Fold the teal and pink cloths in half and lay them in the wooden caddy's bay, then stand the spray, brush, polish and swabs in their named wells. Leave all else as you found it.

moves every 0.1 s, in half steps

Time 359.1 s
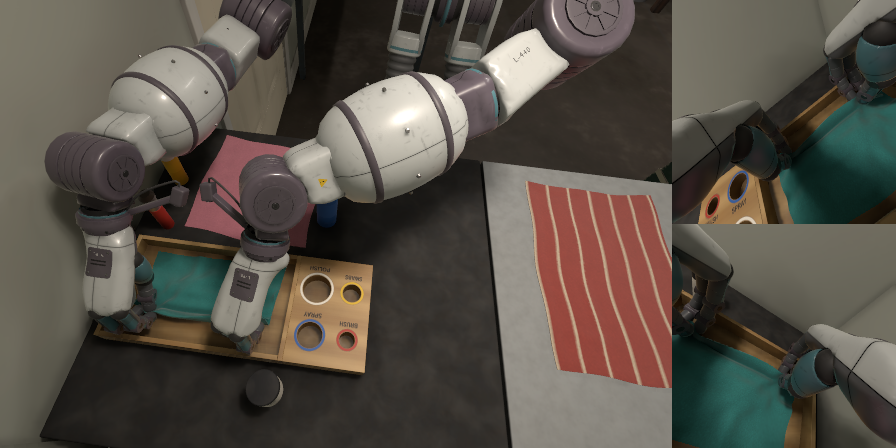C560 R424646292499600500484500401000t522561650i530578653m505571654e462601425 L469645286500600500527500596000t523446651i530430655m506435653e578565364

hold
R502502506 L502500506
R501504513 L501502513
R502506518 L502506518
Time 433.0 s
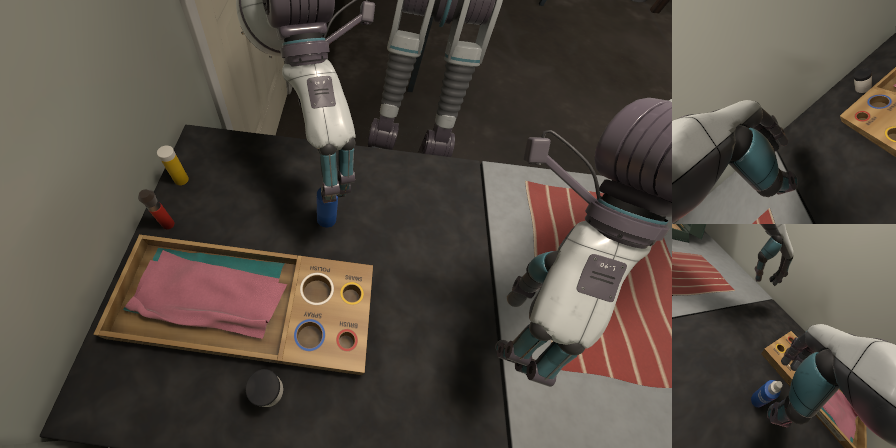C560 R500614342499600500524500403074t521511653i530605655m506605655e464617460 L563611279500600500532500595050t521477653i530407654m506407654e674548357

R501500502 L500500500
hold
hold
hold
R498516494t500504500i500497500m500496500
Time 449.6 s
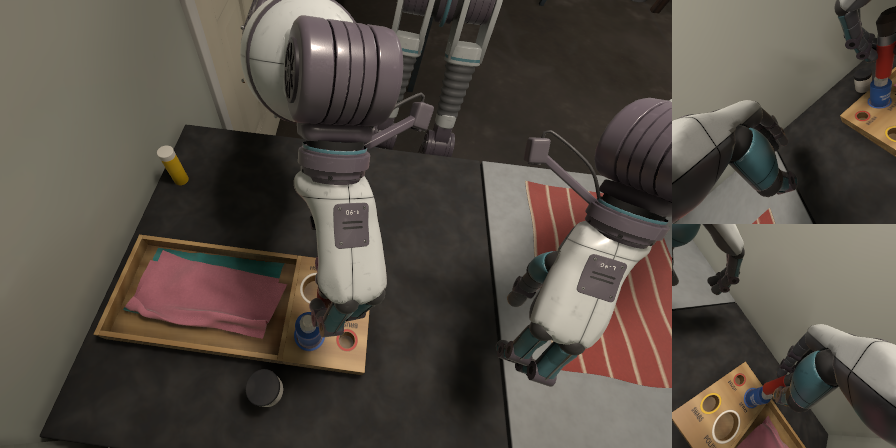C560 R502602282478597495523500403014t521538653i530574655m506570655e476596407 L563611279500600500532500595050t521477653i530407654m506407654e674548357

R544542472499496498500
R524556485
R512562492
R503566498
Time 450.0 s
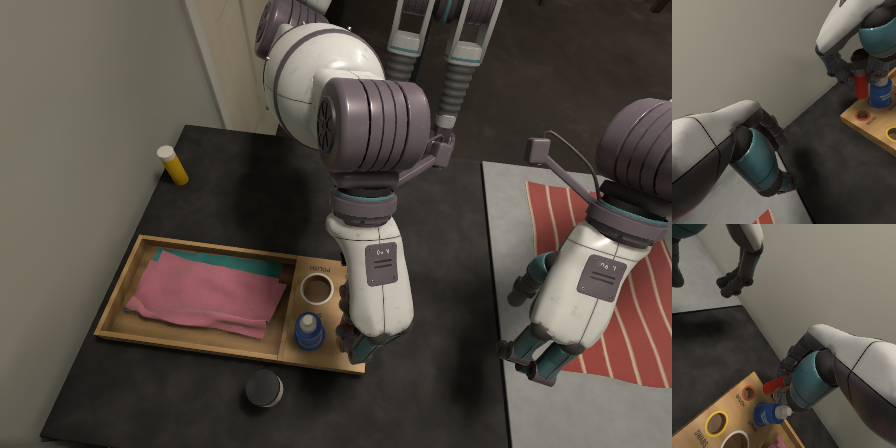C560 R509612278478598495525500403014t521538653i530574655m506570655e481598407 L563611279500600500532500595050t521477653i530407654m506407654e674548357

R500566500
R498556501
R501544502
R500526500
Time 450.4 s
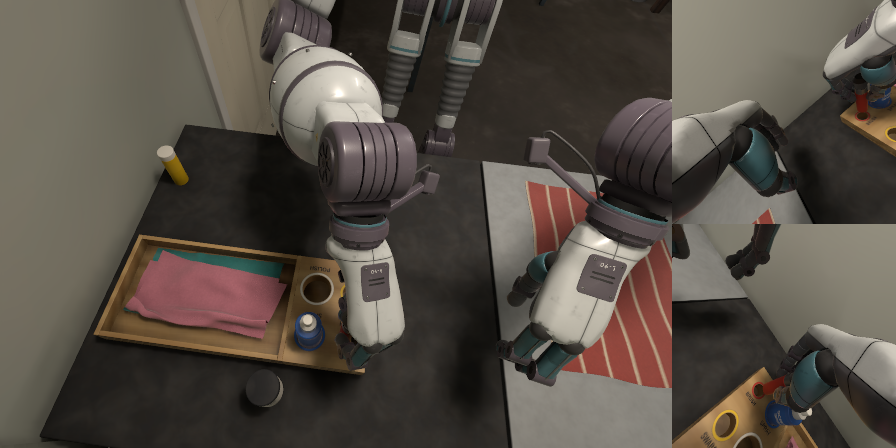C560 R509623278478598495525500403014t521538653i530574655m506570655e483602410 L563611279500600500532500595050t521477653i530407654m506407654e674548357

R500514500
hold
hold
hold
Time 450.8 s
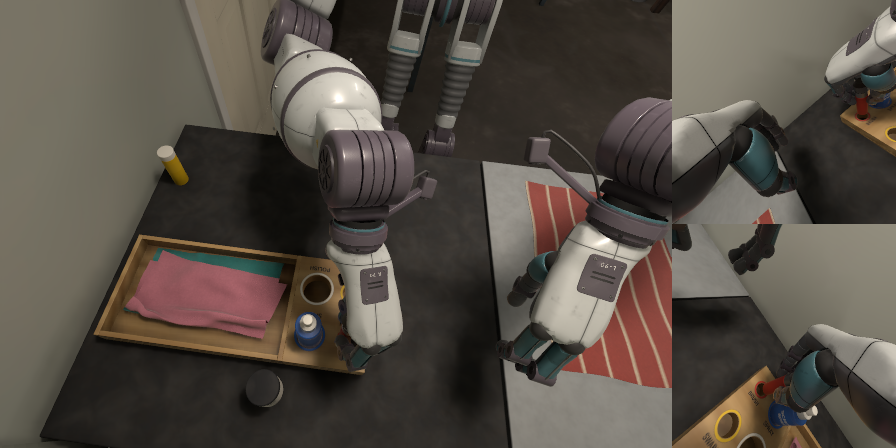C560 R509626278478597494525500403014t521538653i530574655m506570655e483602410 L563610279500600500532500595050t521477653i530407654m506407654e674548357

hold
R501502502
R504504502
R505506504
R504508502
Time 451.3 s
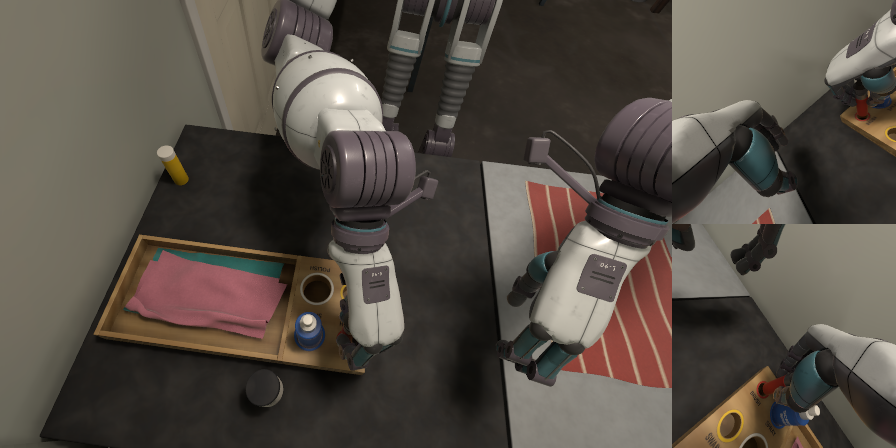C560 R510627278479598494525500403014t521538653i530574655m506570655e483603411 L563611279500600500532500595050t521477653i530407654m506407654e674548357

R500512500
R500512500
R500512500
R500512500
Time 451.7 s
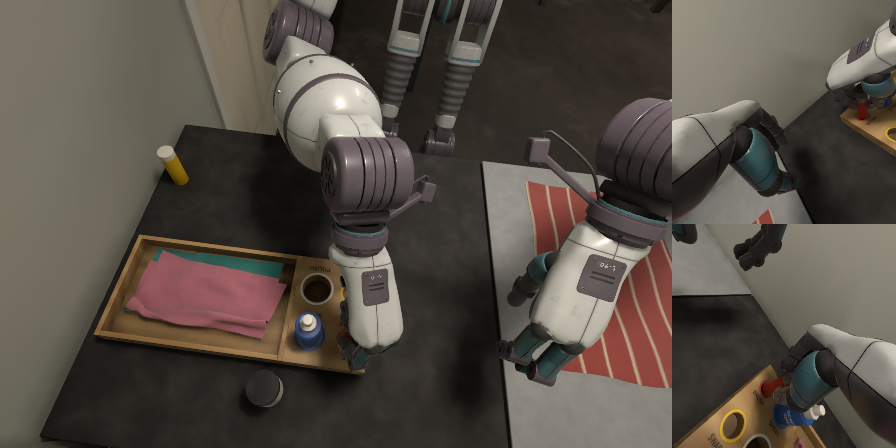C560 R510629278479598494525500403014t521538653i530574655m506570655e483603411 L563611279500600500532500595050t521477653i530407654m506407654e674548357

R500512500
R500512500
R500510500
R500510500
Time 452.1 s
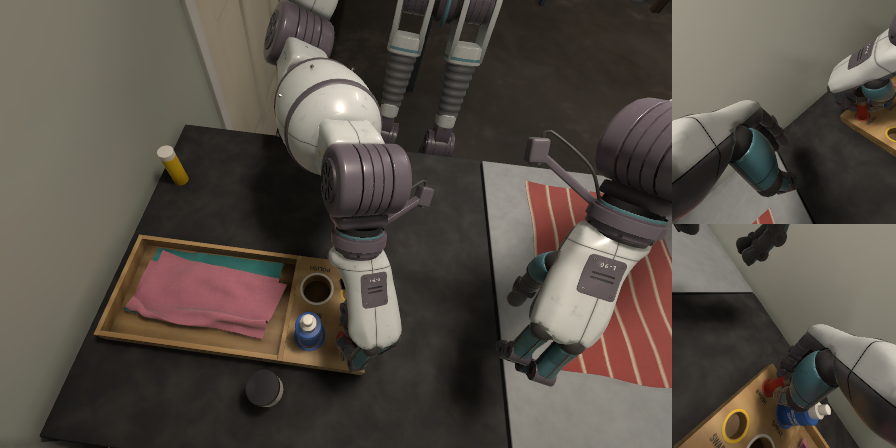C560 R510631278479598494525500403014t521538653i530574655m506570655e484604412 L563611279500600500532500595050t521477653i530407654m506407654e674548357

R500510500
R500512500t504518495
R500512500
R500512500
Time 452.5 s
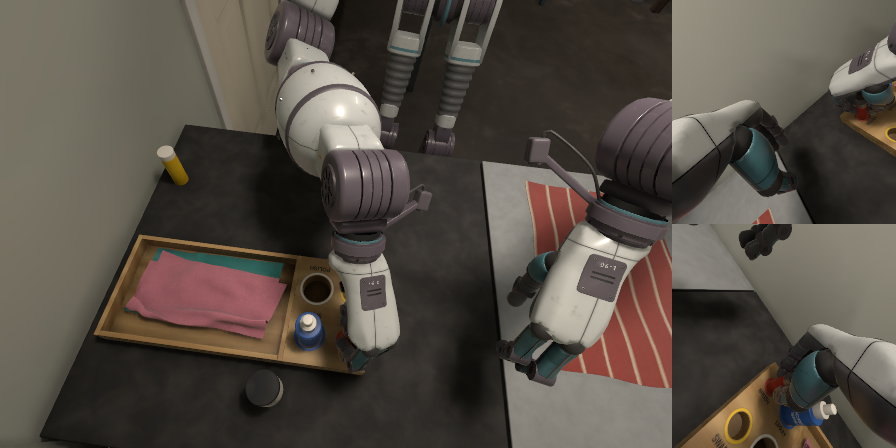C560 R510634278478598495525500403014t522537653i530574655m506570655e484605413 L563611279500600500532500595050t521477653i530407654m506407654e674548357

R500512500
R500510500
R500510500
R500512500
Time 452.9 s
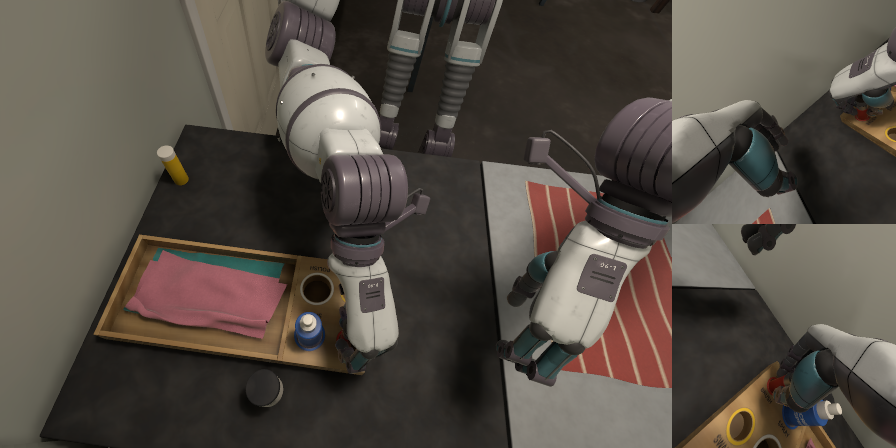C560 R510636278478597494525500403014t522537653i530574655m506570655e484605413 L563610279500600500532500595050t521477653i530407654m506407654e674548357

R500510500
R500506500
hold
hold
R500504500t502514496i500490496m500497498
